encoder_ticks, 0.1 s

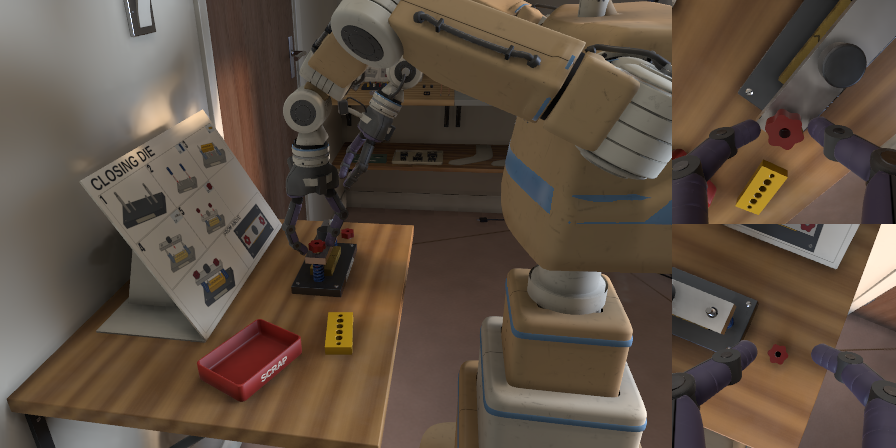R joints 122 27 -118 130 -57 -18 -102, 416 -160 915, 47 18 -87, 35 -94 0, 40, tips 0 -28 146, 0 28 146. L joints 117 -11 -130 75 -52 34 -140, 431 51 871, 0 1 -100, -75 -66 0, 35, tips 0 26 146, 0 -26 147. Torso joints 437. Base. Camera 211 862 1301, 20 -88 -43, -98 -20 -4
3436,2358,701,3522,1404,1845,884,40,0,-28,146,0,28,146,3380,1925,573,2901,1455,2437,458,35,0,26,146,0,-26,147,437,0,0,2048

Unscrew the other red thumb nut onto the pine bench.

3436,2358,701,3523,1404,1845,884,40,0,-28,146,0,29,146,3380,1925,573,2899,1454,2438,455,35,0,26,146,0,-25,147,437,0,0,2048
